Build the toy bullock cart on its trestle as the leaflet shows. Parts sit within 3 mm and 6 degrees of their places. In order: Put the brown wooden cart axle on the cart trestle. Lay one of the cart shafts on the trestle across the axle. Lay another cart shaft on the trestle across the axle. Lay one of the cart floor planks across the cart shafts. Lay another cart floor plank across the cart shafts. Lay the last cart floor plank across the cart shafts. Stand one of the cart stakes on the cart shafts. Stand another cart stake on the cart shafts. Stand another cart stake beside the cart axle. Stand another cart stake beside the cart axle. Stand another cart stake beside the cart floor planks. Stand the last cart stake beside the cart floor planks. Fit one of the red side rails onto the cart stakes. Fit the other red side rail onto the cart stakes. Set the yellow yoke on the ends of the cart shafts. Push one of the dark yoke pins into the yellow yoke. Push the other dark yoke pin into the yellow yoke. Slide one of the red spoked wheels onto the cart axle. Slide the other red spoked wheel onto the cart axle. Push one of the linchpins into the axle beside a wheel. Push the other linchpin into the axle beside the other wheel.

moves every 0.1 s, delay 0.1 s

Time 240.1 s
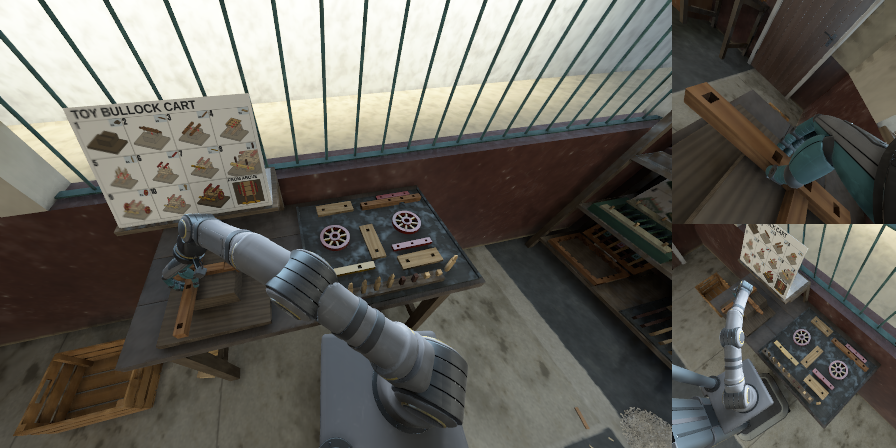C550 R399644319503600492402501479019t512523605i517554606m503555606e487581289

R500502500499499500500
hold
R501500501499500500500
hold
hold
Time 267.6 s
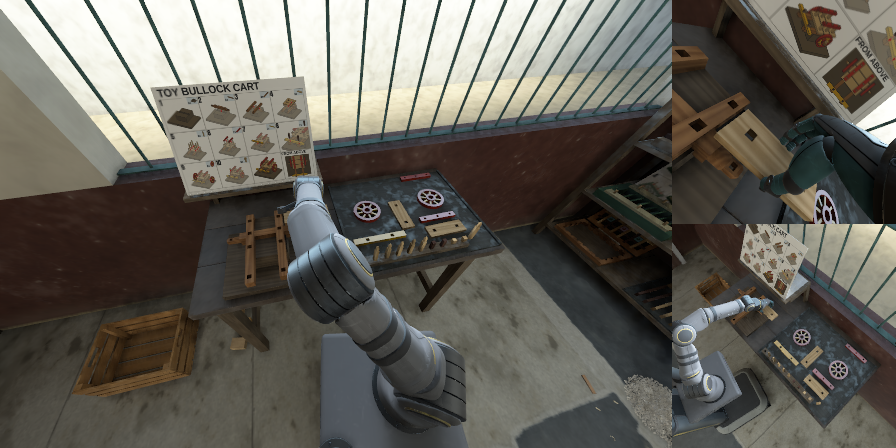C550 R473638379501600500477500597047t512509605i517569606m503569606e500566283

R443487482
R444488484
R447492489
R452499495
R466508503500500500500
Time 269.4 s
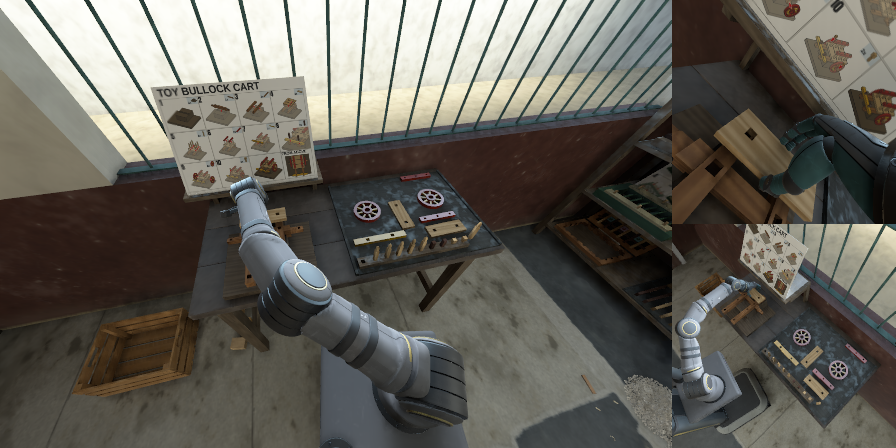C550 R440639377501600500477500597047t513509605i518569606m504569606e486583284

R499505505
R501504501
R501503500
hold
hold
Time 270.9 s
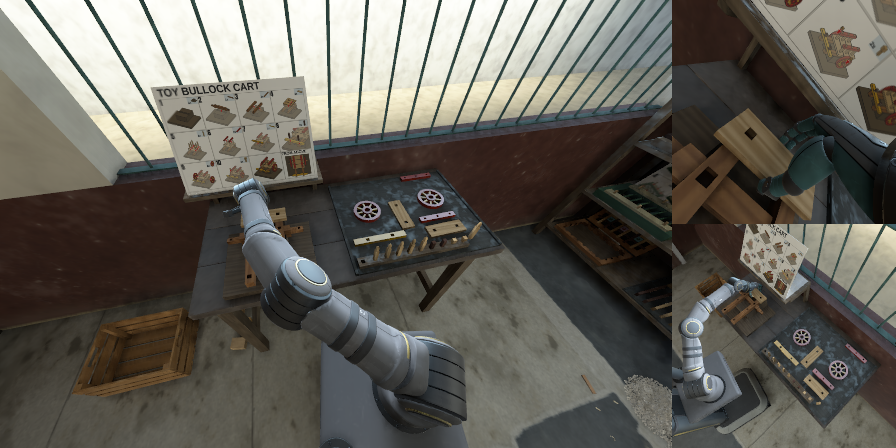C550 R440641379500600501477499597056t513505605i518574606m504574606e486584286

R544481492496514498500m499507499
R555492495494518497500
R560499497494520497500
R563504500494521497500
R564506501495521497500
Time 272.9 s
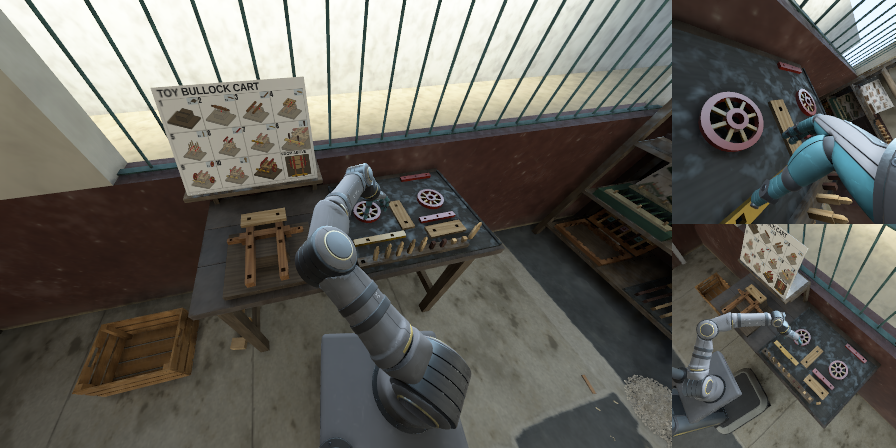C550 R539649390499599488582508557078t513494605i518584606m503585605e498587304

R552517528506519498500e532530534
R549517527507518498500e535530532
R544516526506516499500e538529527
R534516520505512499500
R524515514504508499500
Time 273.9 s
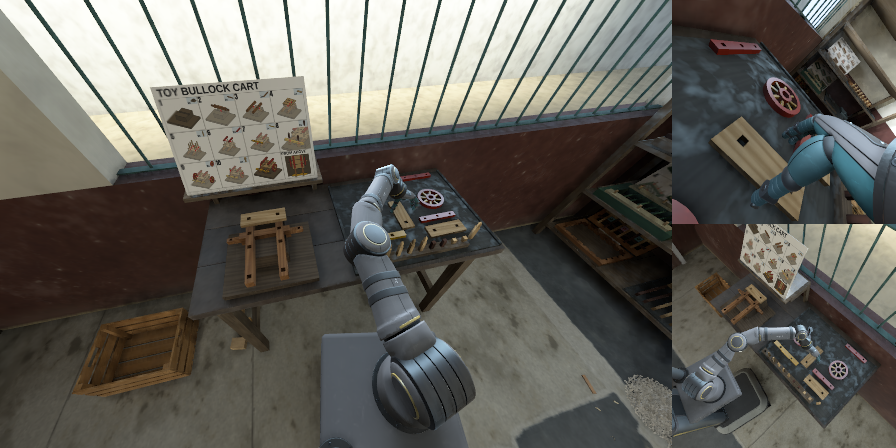C550 R568661406500600500597499525078t513494605i518584606m503585605e519606323

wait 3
R500506500500501500500t500502500i500499500m500497500
R500513500t500504500i500497500m500494500
R500516500t500504500
R500514500500501501500t500504499i500497499m500494500
R500508500t500504499i500497499m500495500
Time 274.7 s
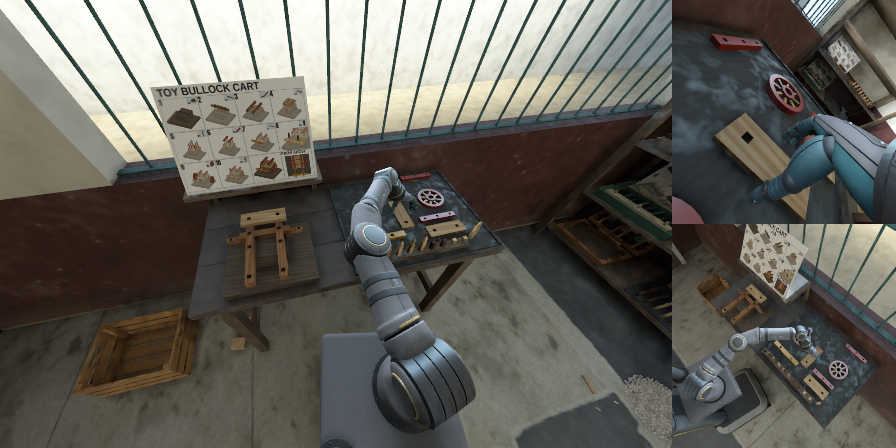C550 R568665406501600500597499524070t513498605i518581606m503580605e519608323

Rt500504500i500497500m500495501
Rt500506500i500495500m500495500
Rt500506500i500494500m500495500
Rm500495500
Rt500505500i500495500m500495500
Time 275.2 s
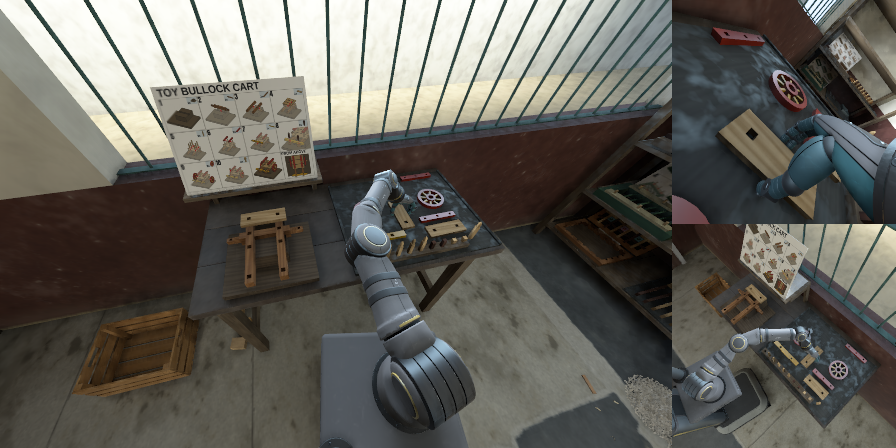C550 R567667406500600500597500523057t513505604i518575605m503573605e519609323

Rt500505500i500495500m500495500
Rt500501500i500495500m500499500
Ri500495500
Rt500504500i500499500m500499500
Rt500510500i500496500m500497499
Rt500516499i500493500m500495499
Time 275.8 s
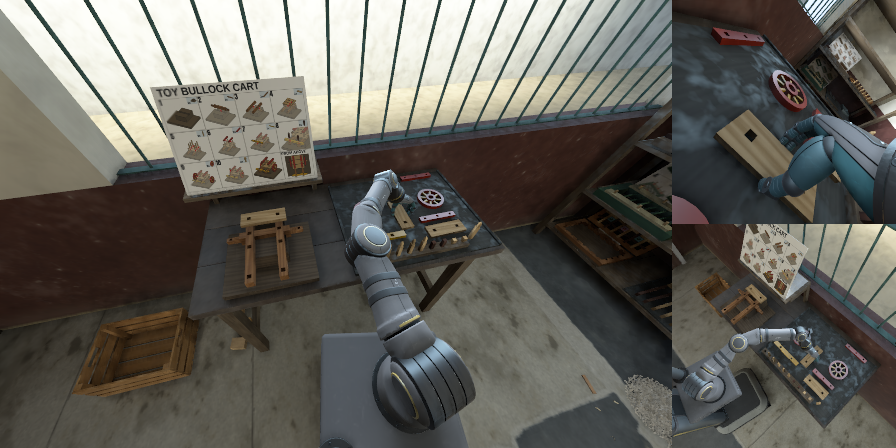C550 R567667406500600500597500523049t513508604i518569605m503569605e519609323

Rt501516499i500492499
R501499500i500491499m500494499
R501495500
R501489500
R500485499
R500484499
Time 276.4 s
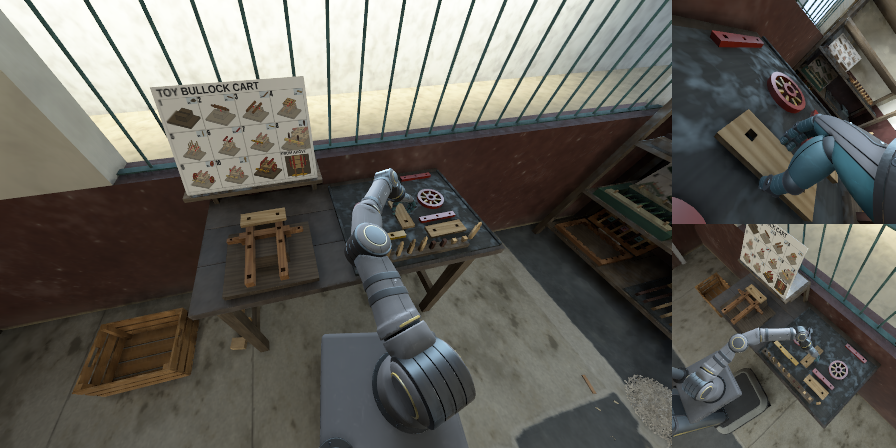C550 R568665406500600500597500523047t513509605i518569605m503569605e519608323

R500489500
hold
R501498500
hold
hold
R490492496500496500500
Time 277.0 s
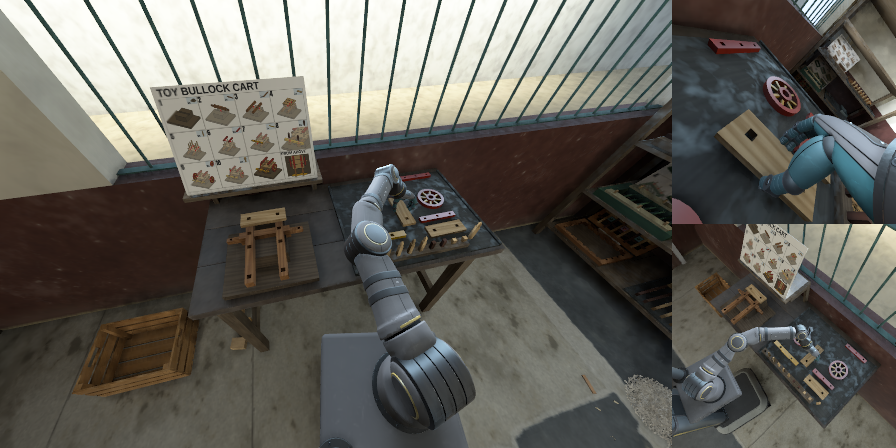C550 R567661406500600500597500523047t513509605i518569605m503569605e519606323

R477485491500493500500
R460480485500488500500
R450480480500485500500
R443481478499482500500e455475464
R441481476499481500500
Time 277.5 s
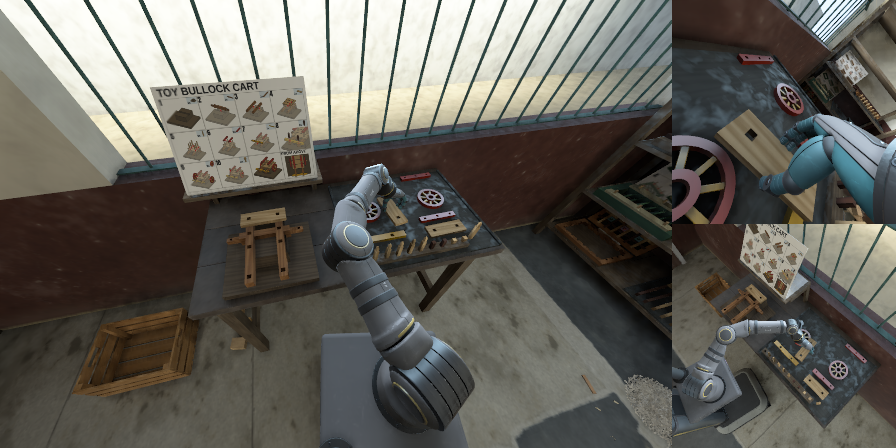C550 R556656402500600501594500535047t513509605i518569605m503569605e507598316

R441481477499480500500
R441481477499479500500
R441482477499477500500
R441482477499477500500
R442483477500477500500
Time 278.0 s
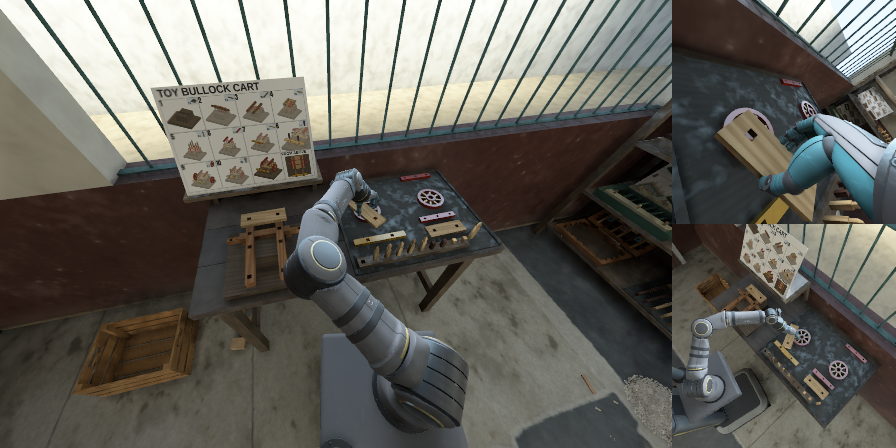C550 R529648392500600500578500563047t513509605i518569605m503569605e492587298

R443484478500477501500e492480463
R444486478499477501500
R444486479499477500500
R444487479499477500500
R443488478499477500500
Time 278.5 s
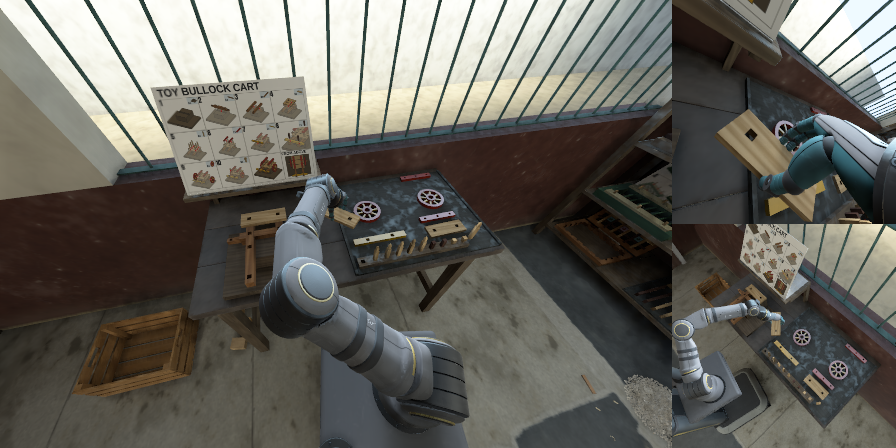C550 R500640381500600500547500588047t513509605i518569605m503569605e489577281

R442488477499477501500
R441488477500477501500
R440489477500477501500
R440490477500478501500e502495485
R439490477499479500500e500499489
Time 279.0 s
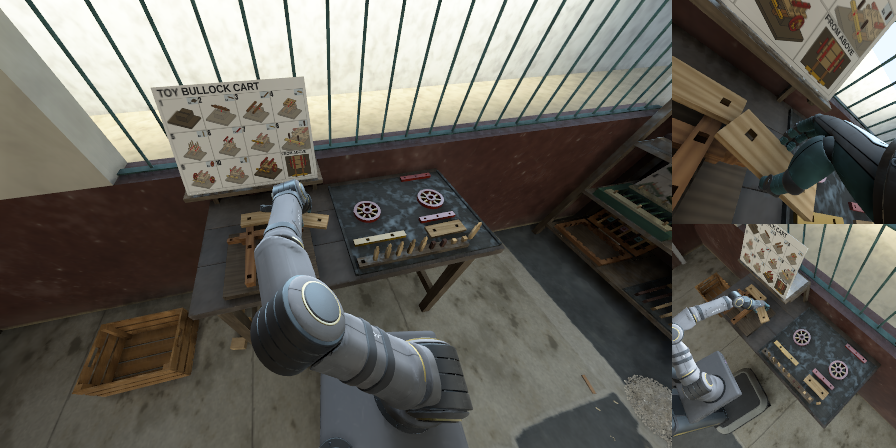C550 R476636372500600499516501599047t513509605i518569605m503569605e490571271

R439490477499480500500e498501491
R442494478499482501500
R448500480500484501500
R464511486500488501500
R479519492500491500500
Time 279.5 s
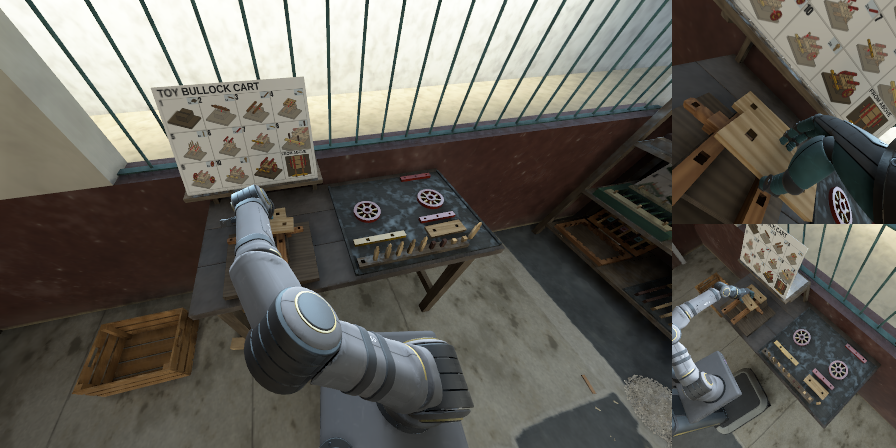C550 R449633362500600499486501599047t513509605i518569605m503569605e489572267

R492516497
hold
R501501500500499501500
hold
hold
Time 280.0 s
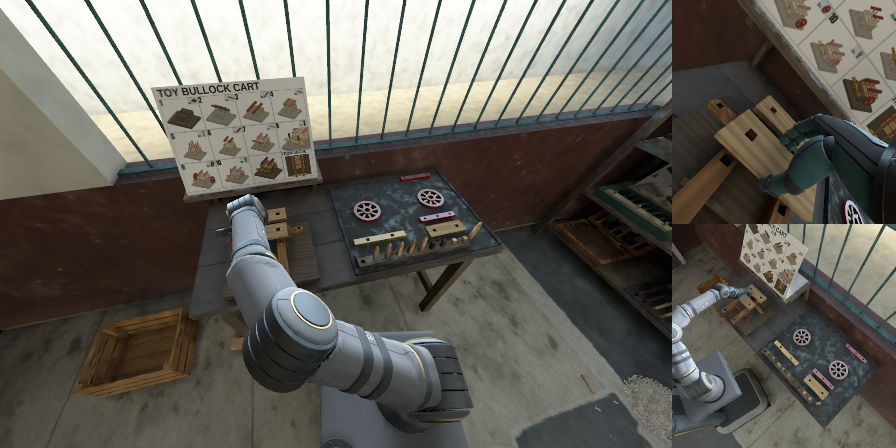C550 R443638359500600499478501598047t513509605i518569605m503569605e488573268

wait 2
R501502501
R501504501499499500500
R501506501
R501505501
R501506501
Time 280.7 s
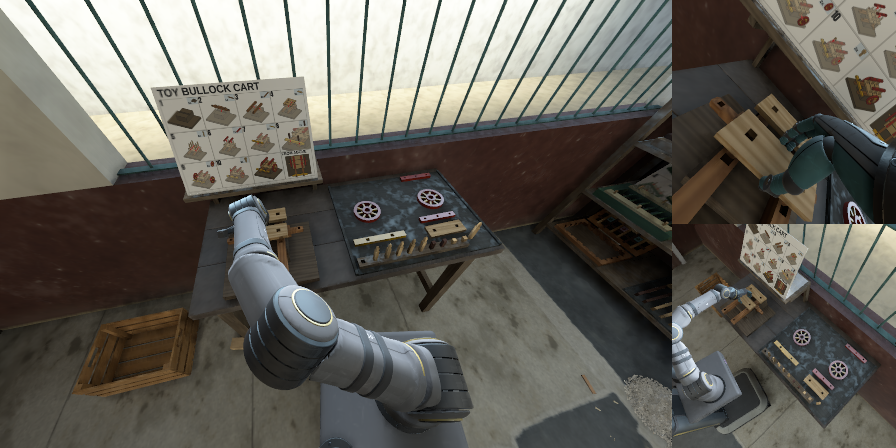C550 R443639359500600498477502597047t513509605i518569605m503569605e489573269

R501505500
R501504500
R501503500
hold
hold
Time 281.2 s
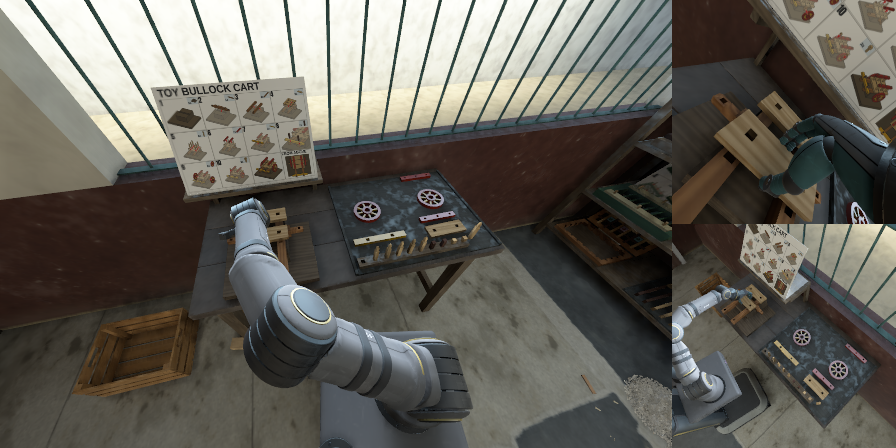C550 R443642359500600498477502597047t513509605i518569605m503569605e488574269

hold
Rt500511499i499493500m500496500
Rt500504500i500498500m500499500
Rt500499500i500501500m500501500
Rt500499500i500501500m500501500
Rt500498500i500502500m500502500
Rt500498500i500502500m500503500
Rt500494500i500506500m500506500
Ri500506500
Rt500496500m500504500
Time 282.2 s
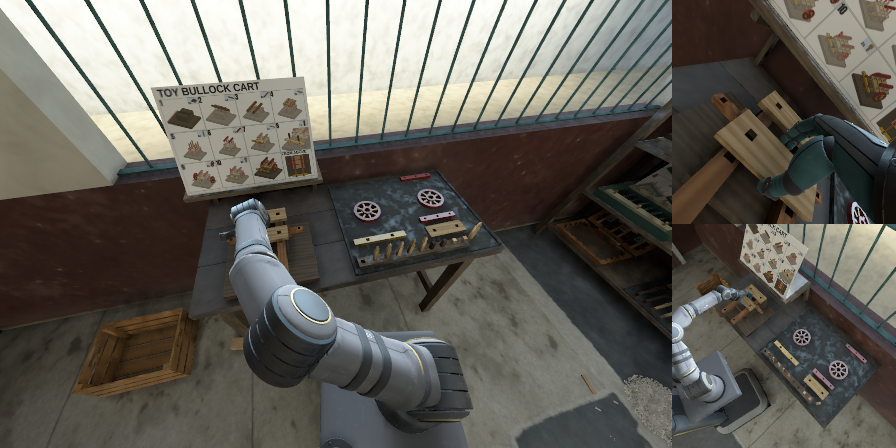C550 R443642359500600498477502597058t513504605i518574605m503574605e488574269

hold
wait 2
R501499500501499500500
R502499499505499501500
R502498498511500503500
R502498498514500504500
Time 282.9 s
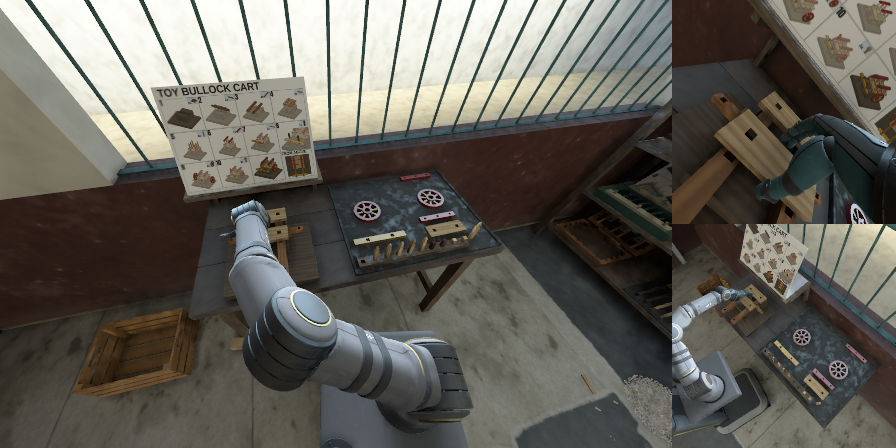C550 R444642359499600501476498597063t513501605i518577605m503577605e488573268

R502498498514500504500
R502499500510500502500
R501499503
R499500508
R499500511
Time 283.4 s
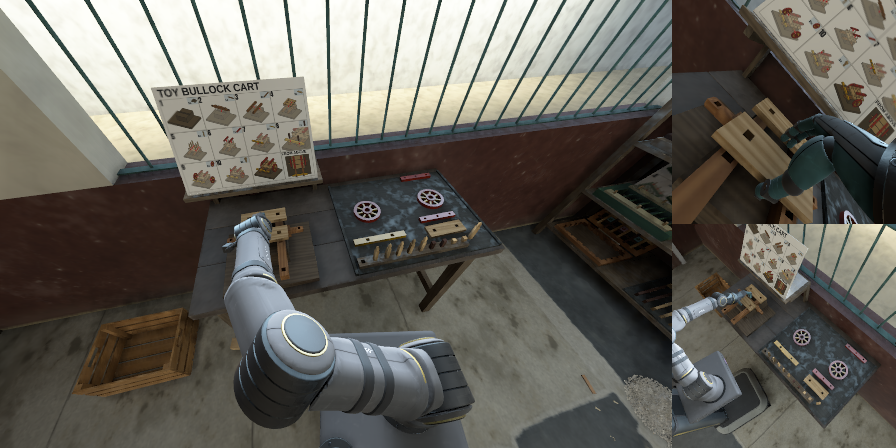C550 R444641360495598517477482596063t513501605i518577605m503577605e488573261

R499500511
R499499510
R499499508t500501500
R499500507
hold
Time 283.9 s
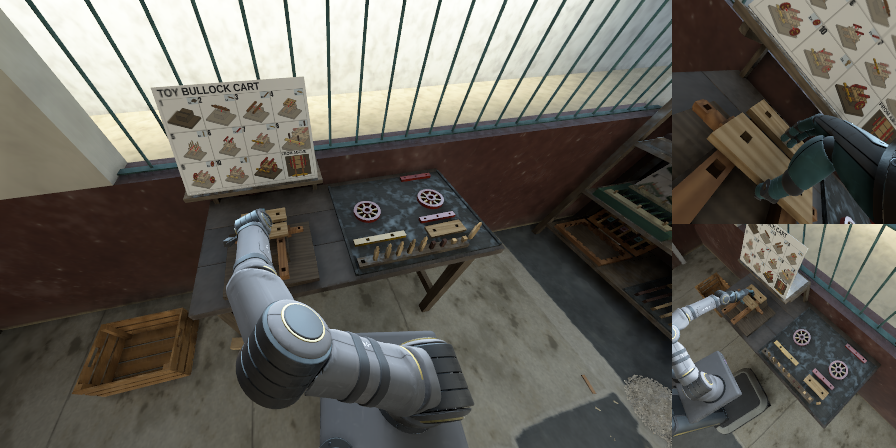C550 R443641364496598517477482596063t513501605i518577605m503577605e487575265

hold
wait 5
R501499503
R501500506500500501500
R500500507
R500500506
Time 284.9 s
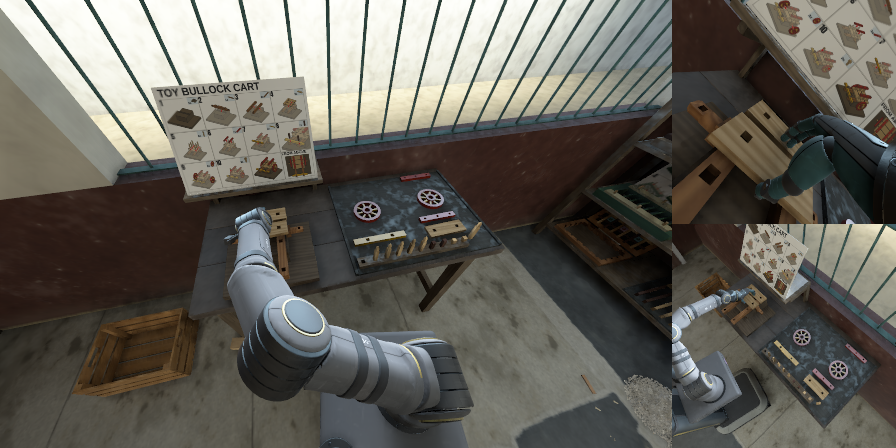C550 R443642366495598517477482596063t513502605i518577605m503577605e487575266

R500499504
hold
hold
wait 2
R509490496t500501500i500499500m500499500
R519481494499501500500t500506500i500496500m500498499
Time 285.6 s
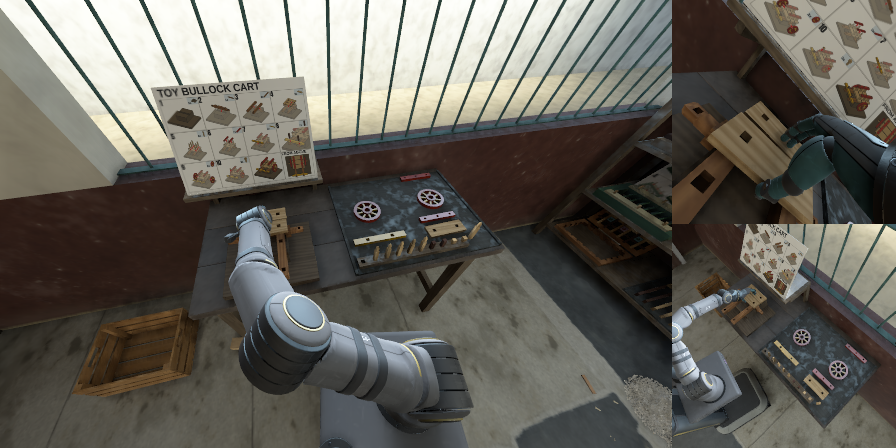C550 R442641367495598517477482596063t513502605i518577605m503577605e486576268

R535482501t500511500i500493500m500496499
R548491513498500499500t500514500i500491500m500495500
R557500521497500499500t500497500i500502500m500501501
R561504522497500499500
R563505519497500499500m500503500
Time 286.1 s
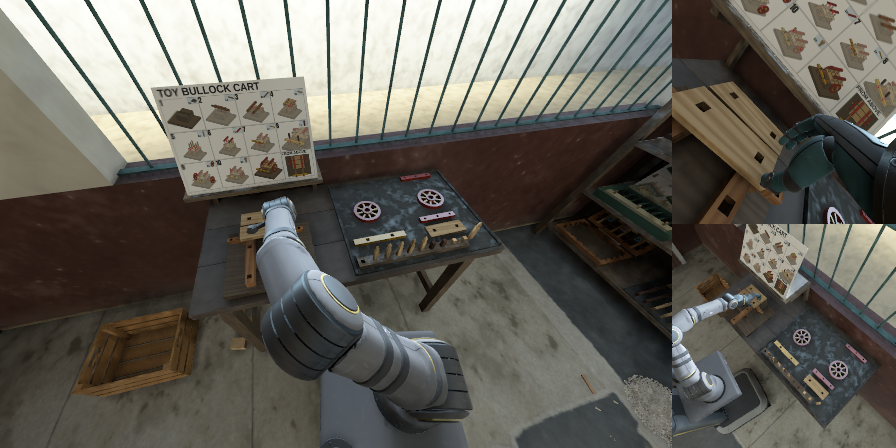C550 R461637370496599515477485596050t513510605i518571606m503574605e495566270

R564504517497500499500e536481524
R564504515496500499500
R564505513496500499500
R565505511496500499500
R565505510497500499500
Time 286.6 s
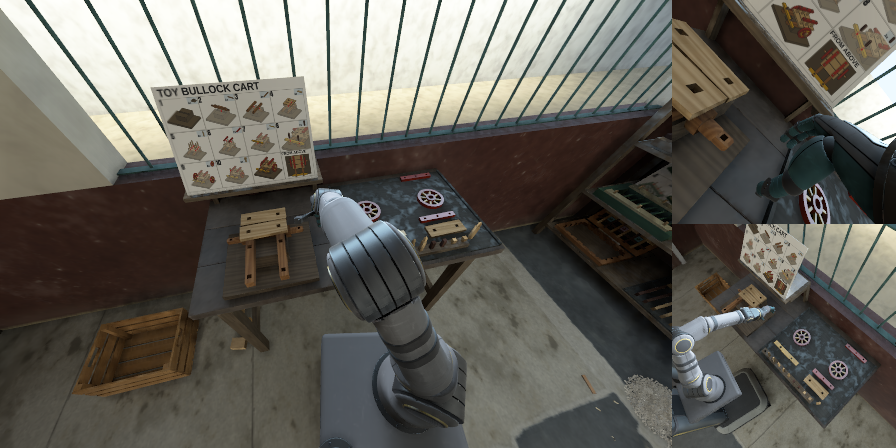C550 R489639377497599510477490597060t513503605i518575605m503576605e512557280

R565506510497500499500
R565506510497501499500
R565508510496501499500
R565508509
R565509509497500500500e521504516
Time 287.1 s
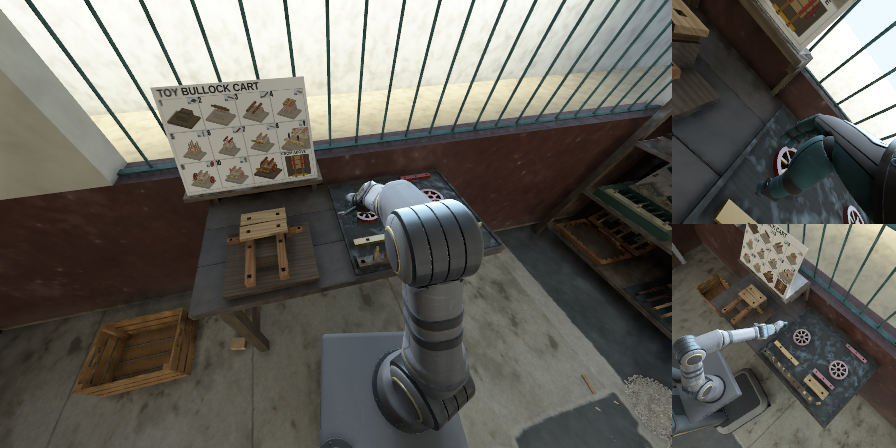C550 R517642381499600505477495597060t513503605i518575605m503576605e528554288

R565509509497500500500
R564510509497500499500
R565511509
R564511509
R564512509499500500500
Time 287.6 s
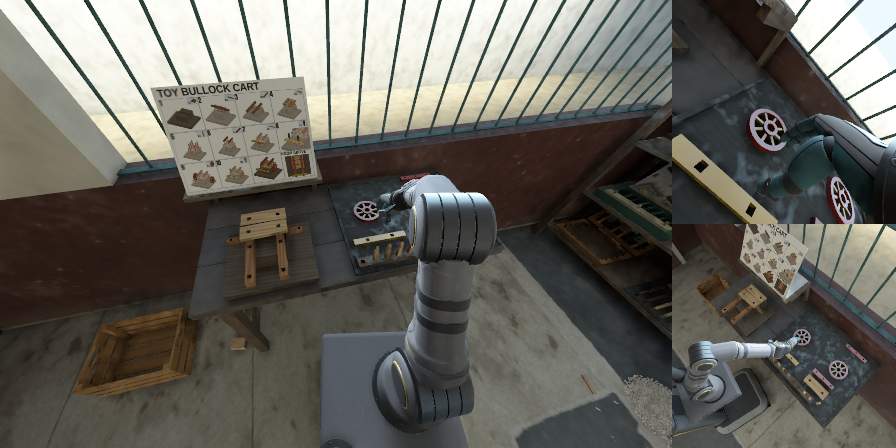C550 R543647384499600501477499597060t513503605i518575605m503576605e537557295

R564512509
R564513508
R564513506
R563513505
R563513503
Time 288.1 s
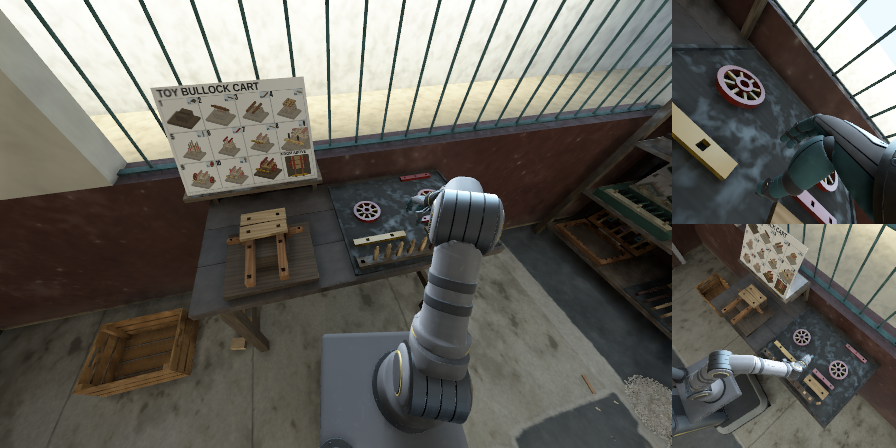C550 R575653388499600500477500597060t513503605i518575605m503576605e549565305

R563513500
R561513497e528526511
R555512496
R543513496
R530513497
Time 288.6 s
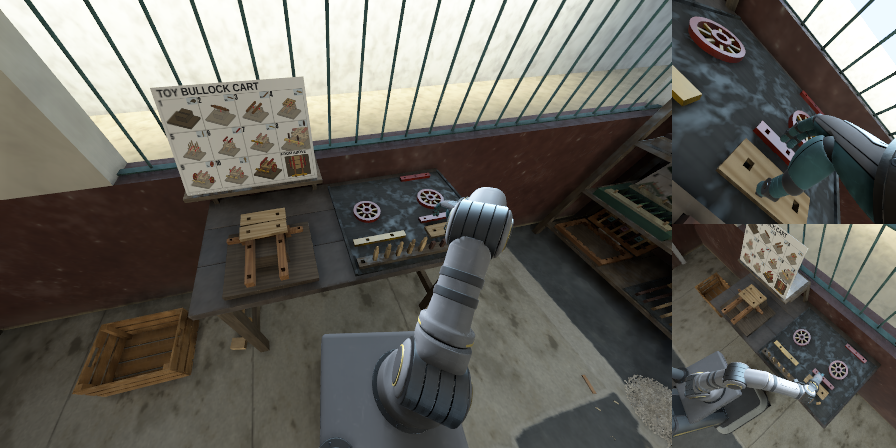C550 R601659387499600500477500597060t513503605i518575605m503576605e562576311

R516509498
R506504499
hold
hold
hold
hold
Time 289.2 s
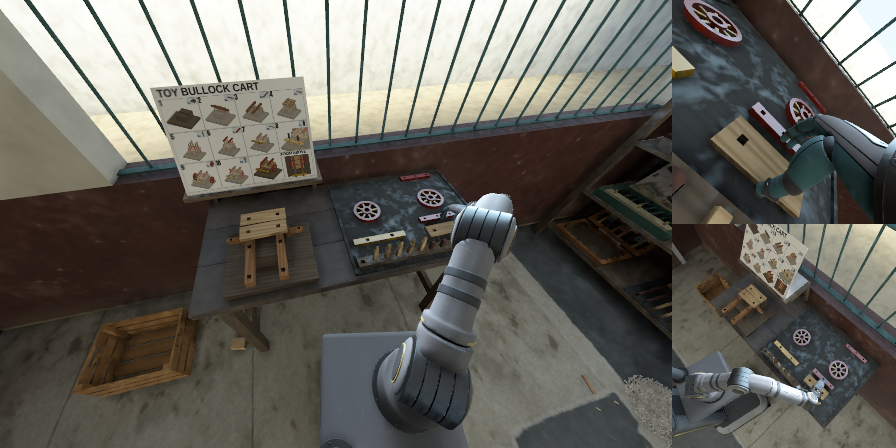C550 R607662386499600500477500597060t513503605i518575605m503576605e567581312

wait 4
R499500500
hold
hold
hold
R500505500
R500511499500499499500
R500515499
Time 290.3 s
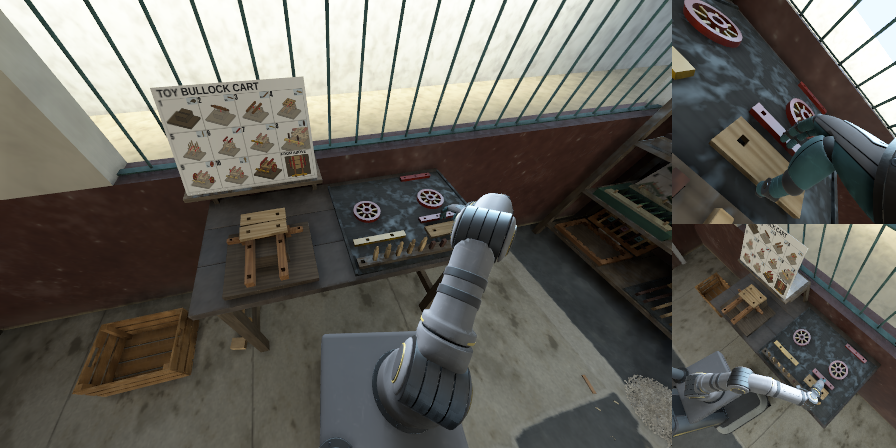C550 R607662386499600500477500597060t513503605i518575605m503576605e567581312

R500514499
R500509500500499500500
R500504500
R500501500
hold
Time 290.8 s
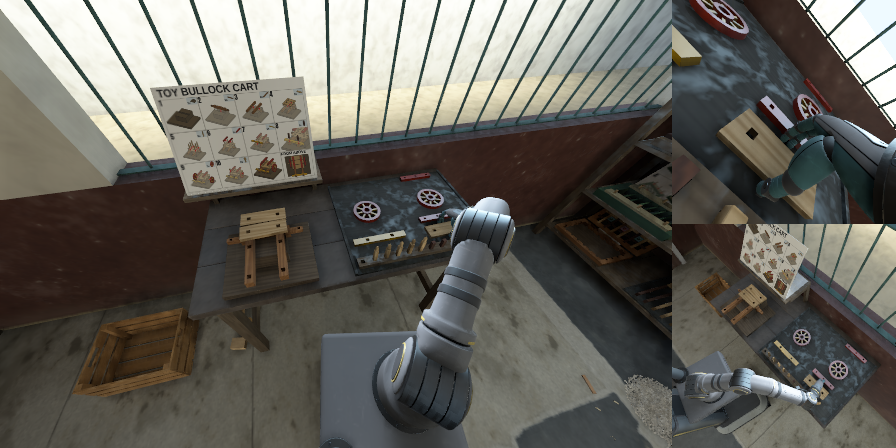C550 R607667386500600500476500597060t513503605i518575605m503576605e568583312

hold
Rt500502500i500498500m500497500
Rt500504500i500496500m500495500
Ri500496500m500495500
Rt500504500i500496500m500495500
Rt500504500i500495500m500495500
Rm500495500
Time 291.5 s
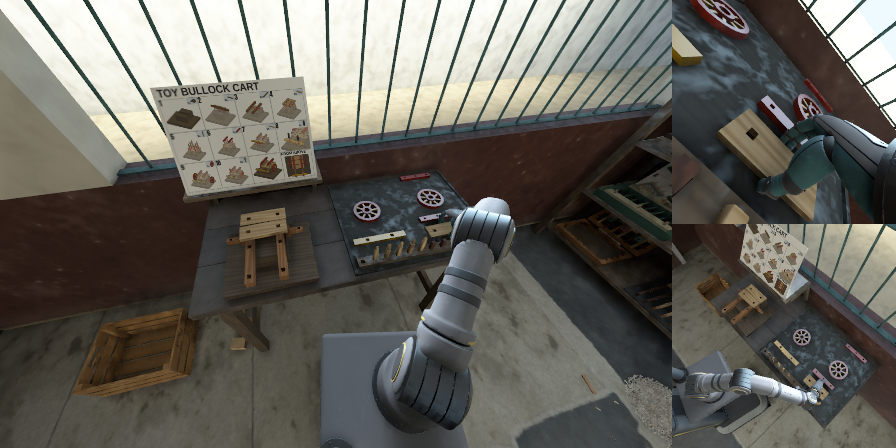C550 R607667386500600500476500597053t513506605i518572605m503572605e568583312

Rt500499500i500495500m500501500
Rt500504500i500498500m500499500
Rt500510499i500496499m500498499
Rt500516498i500493499m500495499
hold
Ri500490499m500493499
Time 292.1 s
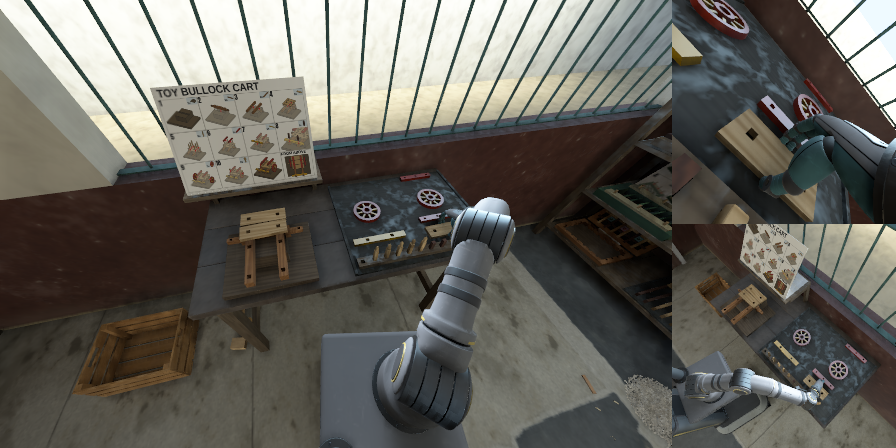C550 R607667386500600500476500597048t513509604i518569605m503569605e568583312

Rt501514499
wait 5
R500498500
R500494500
R500489500
R500485500
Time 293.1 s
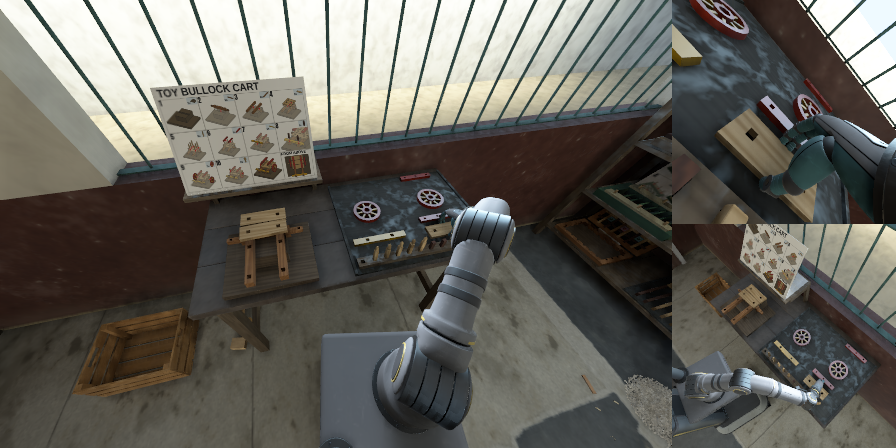C550 R607667386500600500476500597047t513508605i518568605m503568605e568583312

R500485500
R500489500
hold
hold
hold
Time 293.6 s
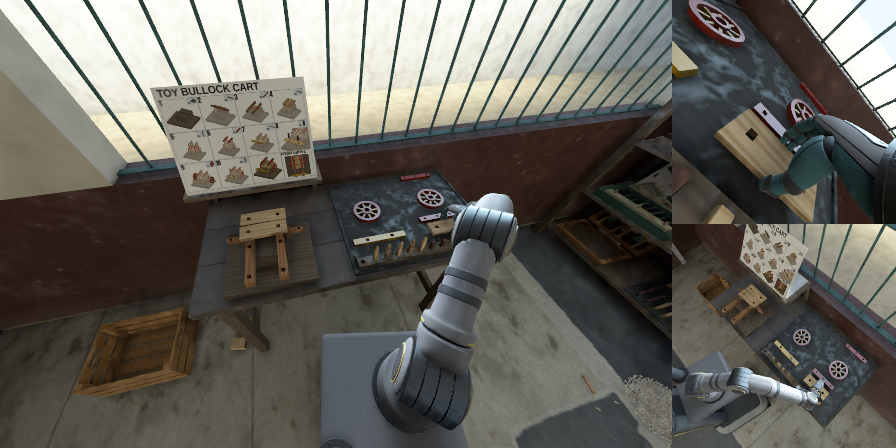C550 R607662386500600500476500597047t513508605i518568605m503568605e567581311

R489491499
R477483498
R460476497
R450474496
R443473496500500500500
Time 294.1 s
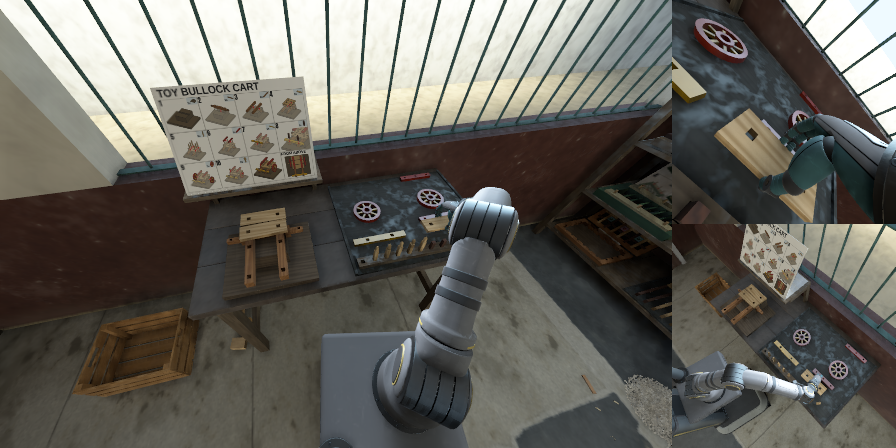C550 R598656386500600500476500597047t513508605i518568605m503568605e562575309

R441473496e465469480
R440474496
R440474496
R440473496
R440473495
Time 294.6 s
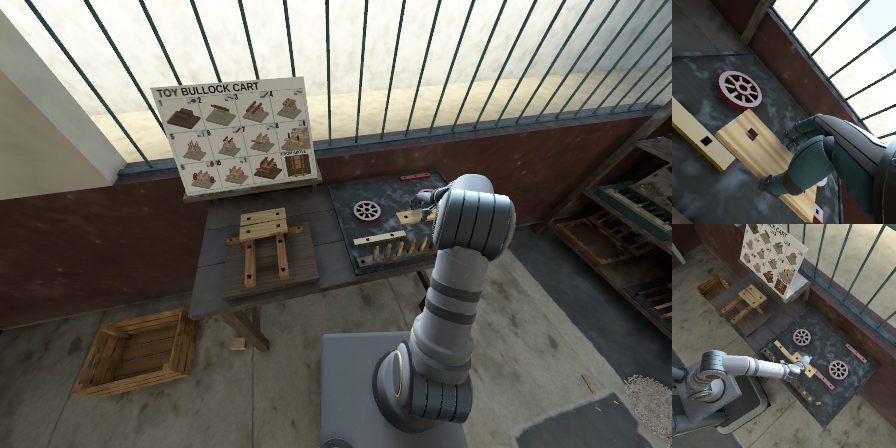C550 R571644384501600501476499597047t513508605i518568605m503568605e548561300

R440475494
R439477493
R439479492
R438481491
R438483489500500500500
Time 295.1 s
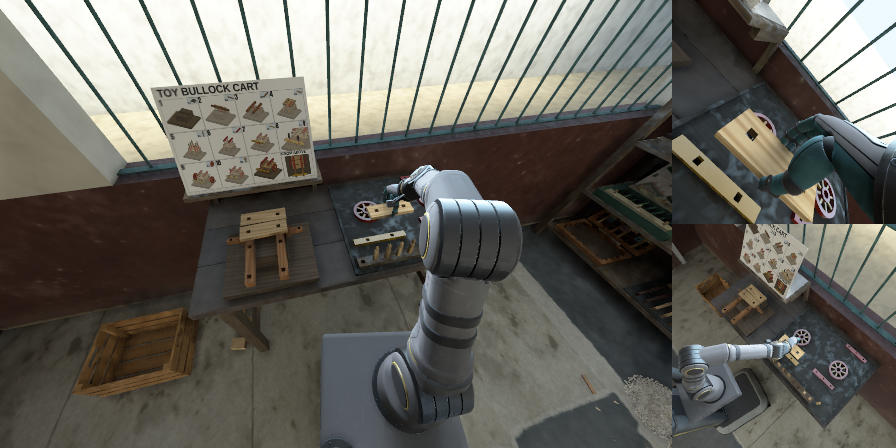C550 R546634381500600501476500597047t513508605i518568605m503568605e538553288

R437486487
R438489484
R438492483
R438495482
R438498480
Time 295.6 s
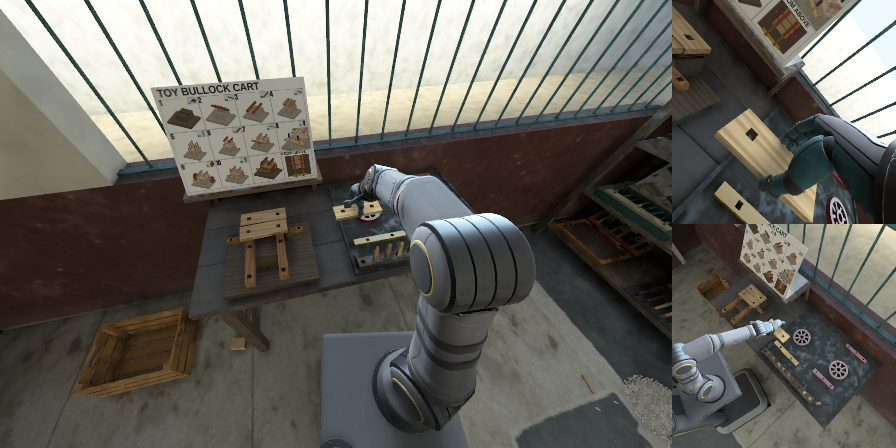C550 R515628375501600501476499597047t513508605i518568605m503568605e533550279

R439500478
R439502477
R440505475
R441508474e477504493
R442509473e474505493
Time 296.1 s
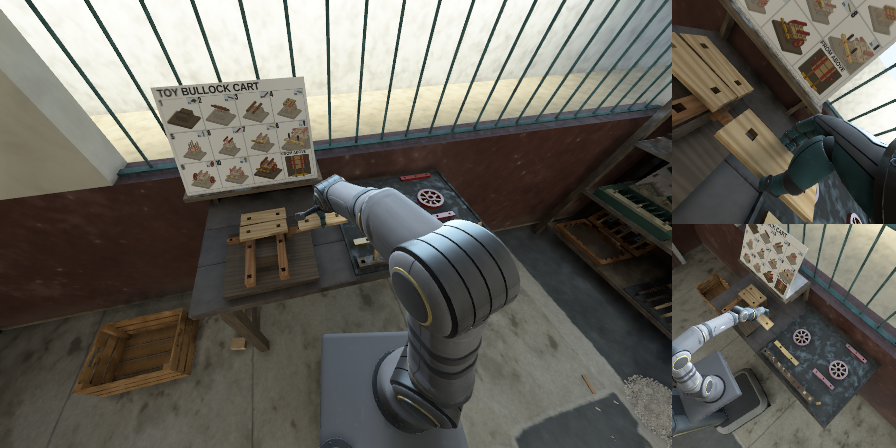C550 R488629364501600501476500597047t513508605i518568605m503568605e528550275

R442509473e472507493
R442509473e471508494
R442510474e470511494
R444510475500500500500e470512495
R450510477
